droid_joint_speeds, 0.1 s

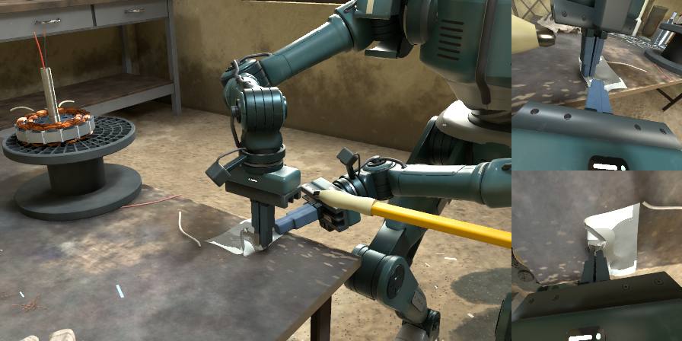R joints 57 40 -60 93 65 -98 45, 486 -213 17, 0 0 -100, 1 -100 0, 2. L joints 56 -9 -110 83 -26 -74 102, 436 -212 13, 88 -43 -19, -44 -90 -2, 0. Torso joints 124. Camera 1075 221 432, -74 -56 -38, -60 80 -2

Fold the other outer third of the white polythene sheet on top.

[0.17, -0.13, 0.03, -0.31, 0.02, -0.07, -0.18, 1.00, 0.00, 0.00, 0.00, 0.00, 0.00, 0.00, 0.00, 1.00, 0.000]
